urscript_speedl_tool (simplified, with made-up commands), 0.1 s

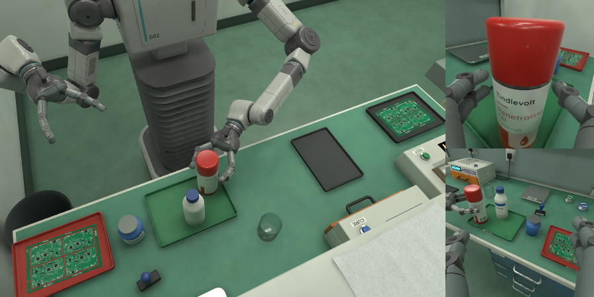R -362 617 494, 69 39 -62, -63 -11 -77, 126, tips 0 -75 146, 12 74 147, -12 74 147. L -21 780 441, -47 15 -87, -88 1 48, 80, tips 0 50 145, 12 -47 147, -12 -47 147. Camera 886, 3 83 56, 100 -3 0

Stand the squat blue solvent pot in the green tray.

right: speedl(in_tool([0.000, 0.000, 0.000, 0.00, 0.00, 0.00]), a=5)
right: rq_move(0)
right: set_thumb([0.000, 0.000, 0.000])
right: set_index([0.000, 0.000, 0.000])
right: set_middle([0.000, 0.000, 0.000])
left: speedl(in_tool([0.000, 0.000, 0.000, 0.00, 0.00, 0.00]), a=5)
left: rq_move(88)
left: set_thumb([0.000, 0.000, 0.000])
left: set_index([0.000, 0.000, 0.000])
left: set_middle([0.000, 0.000, 0.000])
